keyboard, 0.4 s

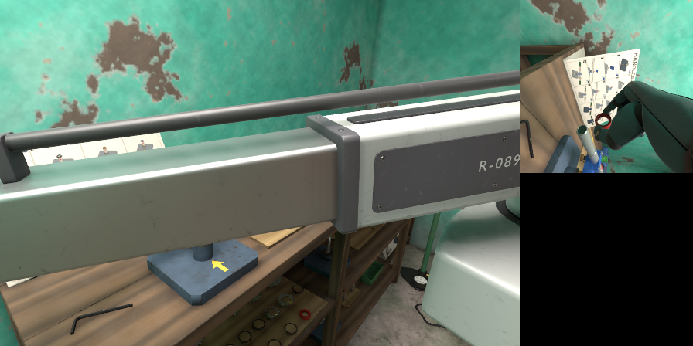R -328 271 409, 43 63 65, -74 -17 65, 10, tips 16 26 122, 15 70 123, 7 34 77, -8 30 70, -18 31 62. Base. Camera 433, 1 36 93, 100 -2 0

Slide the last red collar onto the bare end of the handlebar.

> d7 f19 s4 i1 l1 x10
